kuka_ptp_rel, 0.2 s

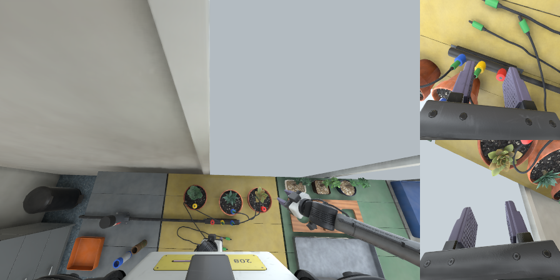R joints -39 81 -27 129 14 -29 34, 203 -357 301, 32 27 -91, -64 77 0, 44. L joints -45 2 -40 101 -15 -55 38, -13 -31 149, 1 -28 -96, 0 96 -28, 44. Torso joints 719. Base. Head 0 69. Camera 216 0 1022, 36 0 -93, 0 -100 0

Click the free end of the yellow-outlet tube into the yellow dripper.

L: PTP_REL {A1 -0.54, A2 -0.45, A3 2.36, A4 1.48, A5 6.28, A6 -4.63, A7 0.93}
